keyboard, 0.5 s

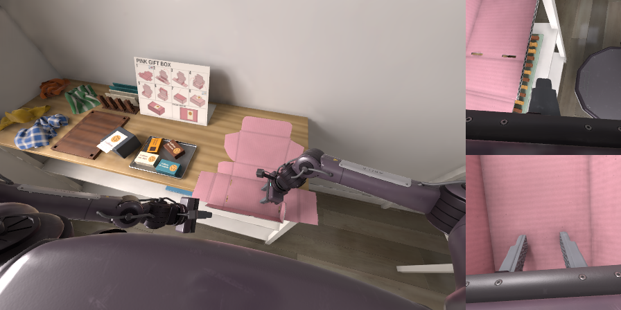R 130 676 269, -30 95 6, 20 0 98, 46. L -94 660 183, 62 76 20, -9 32 -94, 0. Base. Head 12 55. Camera 1553, 0 82 57, 100 0 0

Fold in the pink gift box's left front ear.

L> f5 w22
